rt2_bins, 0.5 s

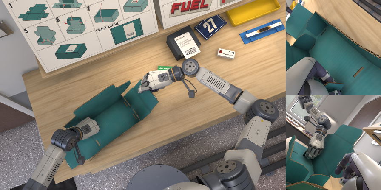R 501 -174 108, 12 58 -81, 16 79 59, 25, tips 19 19 106, 17 74 108, 6 44 75, -10 40 66, -21 39 59. L 480 116 18, 18 12 -98, -2 99 12, 0, tips 15 -38 124, 17 -51 125, 5 -49 123, -12 -46 120, -21 -46 107. Base. Camera 220 -25 1332, 22 -11 -97, -48 -87 -1

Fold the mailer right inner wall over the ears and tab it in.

0 115 80 133 139 126 119 190 127 128 128 128 128 128 128 128 128 128 128 128 128 128 128 128 128 128 128 128 128 255 128 128 128 128 128 128 128 128 128 128 128 128 128 128 128 128 128 128
